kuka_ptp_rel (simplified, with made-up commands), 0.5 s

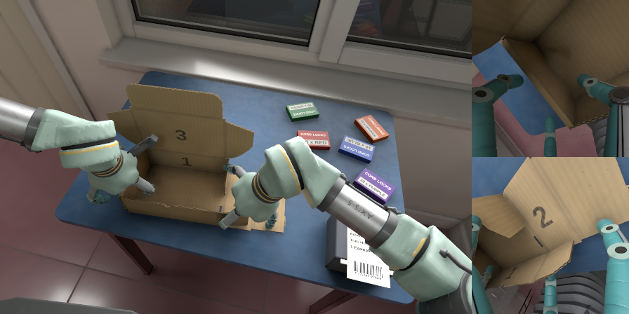R joints 72 55 -74 115 -119 90 9, 462 -202 45, 10 34 -94, -92 -33 -21, 126, tips 0 -102 135, 72 38 147, -25 16 146. L joints 109 12 -119 106 -117 81 -33, 497 51 55, 25 12 -96, -19 -97 -17, 88, tips 0 52 147, 45 -26 146, -45 -26 146. Torso joints 202. Base. Camera 194 -214 620, 58 4 -81, 10 -99 2

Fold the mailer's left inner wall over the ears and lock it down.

R: PTP_REL {A1 -0.01, A2 0.06, A3 0.01, A4 0.08, A5 0.01, A6 -0.03, A7 0.03}
R: GRIP(110.6)
L: PTP_REL {A1 -4.01, A2 2.16, A3 1.60, A4 -1.57, A5 1.30, A6 -2.68, A7 1.96}
L: GRIP(88.4)
